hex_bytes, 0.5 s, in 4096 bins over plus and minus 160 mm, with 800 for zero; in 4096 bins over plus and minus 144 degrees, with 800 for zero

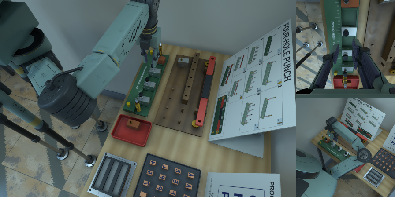R -29 554 527, 0 100 0, 95 0 -31, 30. Base. Camera 687, -6 85 52, 100 7 0

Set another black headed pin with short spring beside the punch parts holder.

C73804875800800800C00800800800
